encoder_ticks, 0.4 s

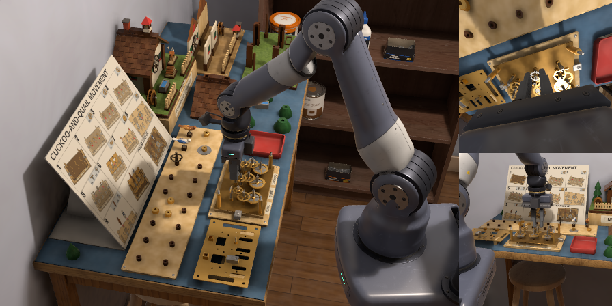R joints 34 38 98 0 45 -20, 401 -233 69, -1 0 -100, -24 -97 0, 18. Torso joints 532. Camera 461 956 1160, -3 -76 -65, -100 3 0
2436,2478,3161,2042,2555,1821,18,532

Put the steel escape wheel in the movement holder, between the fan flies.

2436,2480,3161,2042,2553,1821,33,532
